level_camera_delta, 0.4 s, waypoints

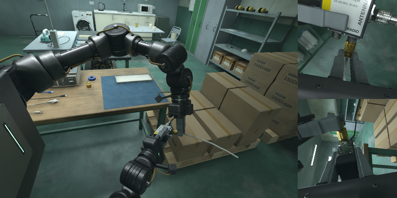R 103 447 398, 51 3 86, 28 94 -20, 30. L 160 421 389, 15 90 -42, 60 25 76, 13. Camera 587, 5 58 82, 100 -8 0

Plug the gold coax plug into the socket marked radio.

R505497496501502498470 L504498496502502501487
